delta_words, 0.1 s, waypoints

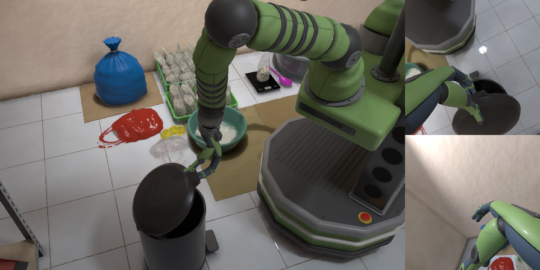R 152 693 1461, -92 18 -36, -38 -6 92, 118, tips 15 -28 141, 23 110 144, 6 110 144. L -33 951 755, -62 71 -35, -67 -70 -23, 45, tips 15 -11 146, 23 -71 144, 6 -71 144. Camera 1463, 0 72 70, 100 0 0

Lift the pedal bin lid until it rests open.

R right 1 tipaway 0 L left 40 up 50 near 10 ccw 1 tipright 3 close 1t500500500i500500500m500501500
